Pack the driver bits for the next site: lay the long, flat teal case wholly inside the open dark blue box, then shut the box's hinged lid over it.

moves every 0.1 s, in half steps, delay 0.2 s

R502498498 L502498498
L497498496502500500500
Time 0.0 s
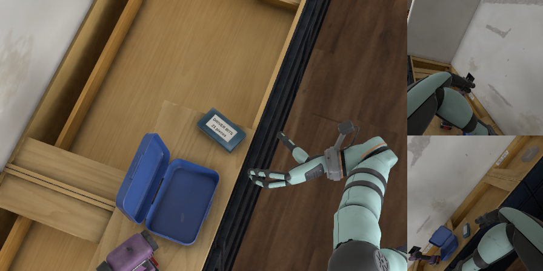C566 R645830452422509438447542574081t513490603i518589604m503590605e748856433 L530809378422526557559500581081t513510603i518411604m503411605e560767311

L489498495511496492500
L473502492528488484500
L452510489545480473500
L434518487559474461500e460552463
L421532487574466453500e454568460
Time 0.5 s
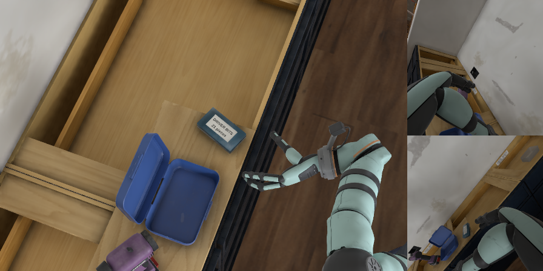C566 R645830452422509438447542574081t513490603i518589604m503590605e748856433 L523810377420524555551477583081t513510603i518411604m503411605e556772307

L412550494585460446500e446588463
L410570507592456439500e443608472
L414590522597452432500e444626488
L423610543597448426500e448640505
L437626569592448422500e458644528
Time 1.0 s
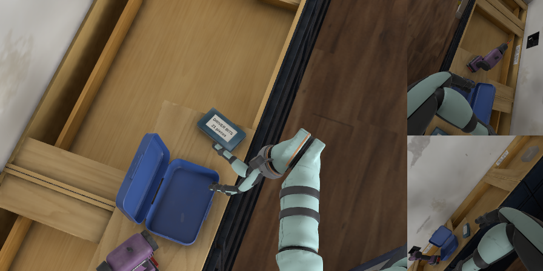C566 R645830452422509438447542574081t513490603i518589604m503590605e748856433 L502825377415528545497413549081t513510603i518411604m503411605e544791300

L459636595584448424500e469644555
L484638613574450425500e482636573
L508634628562454427500e498622585
L531628635551460432500e509608596
L549608634542466440500e520586596
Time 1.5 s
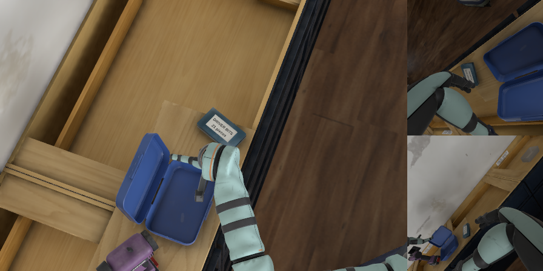C566 R645830452422510439447542574081t513490603i518589604m503590605e748856433 L489863401427557536432438461081t513510603i518411604m503411605e534829310

L559592621533472449500e525570589
L563572604522476458500e529554579
L558552583516482468500e528540567
L545534558511490478500e521524548
L527518531507494489500
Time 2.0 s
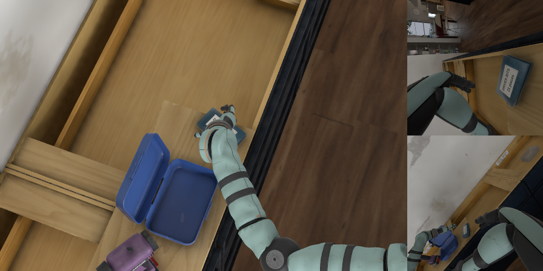C566 R645830452422509438447542574081t513490603i518589604m503590605e749856433 L505891436452579539431494428081t513510603i518411604m503411605e541853339

L511504509
L504498499
hold
hold
hold
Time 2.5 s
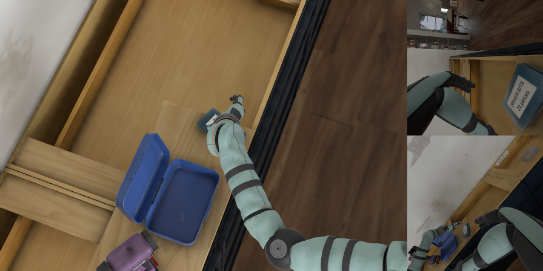C566 R645830452422509438447542574081t513490603i518589604m503590605e749856433 L508894441455580540433500426081t513510603i518411604m503411605e542855342

hold
L502494498
R502496498 L503492495
hold
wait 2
L504532499t500495501i500505501m500505500
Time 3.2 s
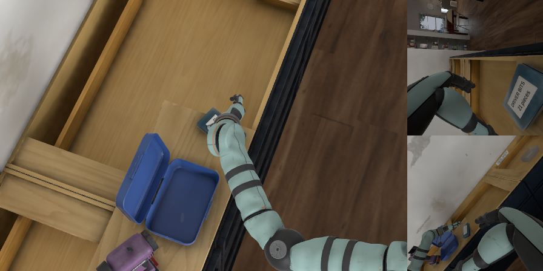C566 R645830452422509438447542574081t513490603i518589604m503590605e748856433 L508894441455580540433500426081t513510603i518411604m503411605e542855341

L506570501
L506584501t500496501i500505501m500505500
L504582499502498500500t500494500i500505500m500505500
L504564499t500494500i500505500m500505500
L504544497500500500500i500504500m500505500
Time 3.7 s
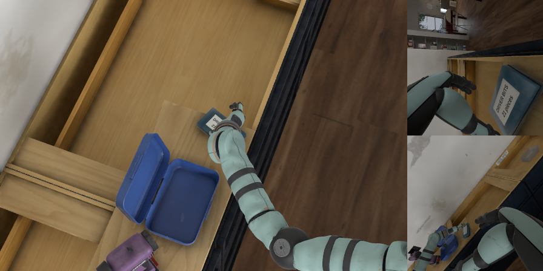C566 R645830452422509438447542574081t513490603i518589604m503590605e748856433 L509907441455580540433500426078t513506604i518416605m503415605e546860344

L502526498t500495500i500504500m500505500
L502512498t500499500i500504500m500505500
L502502498i500504500m500505500
Li500504500m500505500
Lt500498500i501500500m500501500
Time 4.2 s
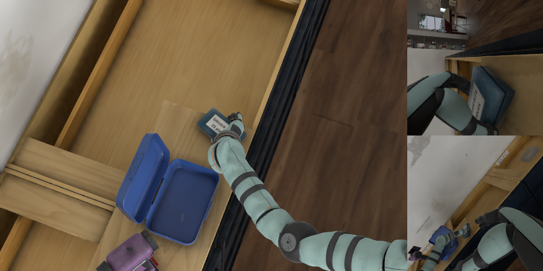C566 R645830452422509438447542574081t513490603i518589604m503590605e748856433 L509919441455580540433500425064t513499604i518423605m504422605e550865348

Lt500484500i500508500m500504499
Lt501469497i500517499m500508499
Lt503460493i499524497m500512498
Lm500513498
Lt503461492i499526496m500515498
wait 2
L503486495500492500500
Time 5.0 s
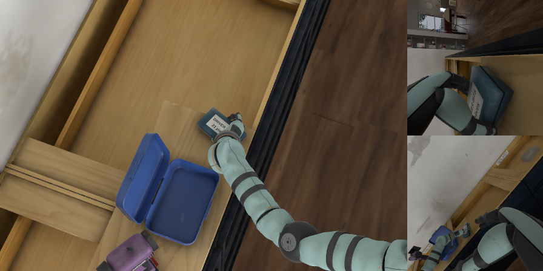C566 R645830452422509438447542574081t513490603i518589604m503590605e748856433 L509919441455580540433500425059t513496605i518425605m503425605e550865349

L505474491500482500500
L508464485500474500500
L511456480500468500500
L511452476500466500500
L508454473502466500500
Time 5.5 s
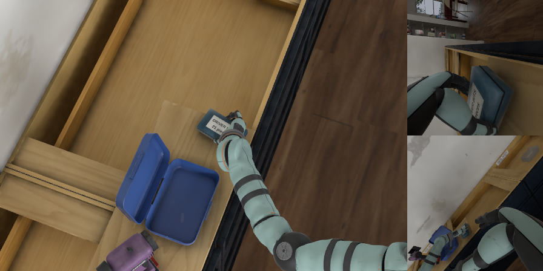C566 R645830452422509438447542574081t513490603i518589604m503590605e748856433 L510914439449580532446499416059t514496605i518425605m503425605e547864342

L499458468502464500500
L493464463500462500500
L492474469500462500500
L490484475500464500500
L491488477500464500500
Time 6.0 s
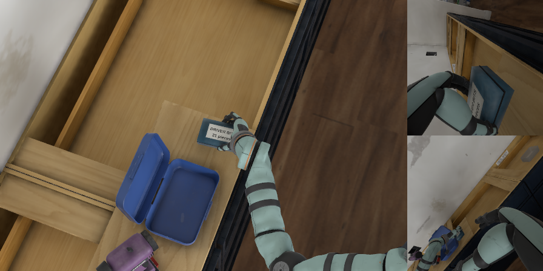C566 R645830452422509438447542574081t513490603i518589604m503590605e748856433 L509904430441580514477500403059t514497605i518425605m503425605e545863331

L491490477500464500500t500461492
L486492474500462500500
L483494468500462500500
L481496464500464500500
L478500461500464500500
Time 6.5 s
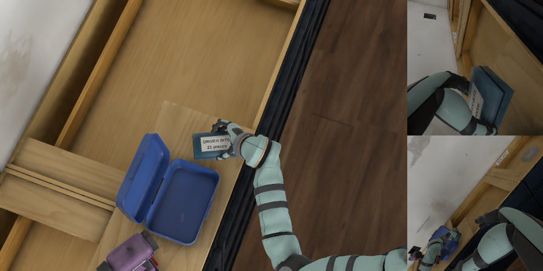C566 R645830452422509438447542574081t513490603i518589604m503590605e748856433 L505902423440580493512500401059t513497605i518425605m503425605e548868331

L476500461500464500500
L476498461500464500500
L476498461498464500500
L476500461498464500500
L474500461500464500500
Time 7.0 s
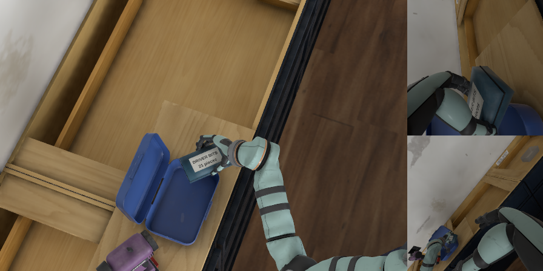C566 R645830452422509438447542574081t513490603i518589604m503590605e748856433 L498903410447580471548500412059t513496605i518425605m503425605e552873332

L476498461500464500500
L476498461500464500500
L476498461498464500500
L474498459498464500500
L474498459500464500500
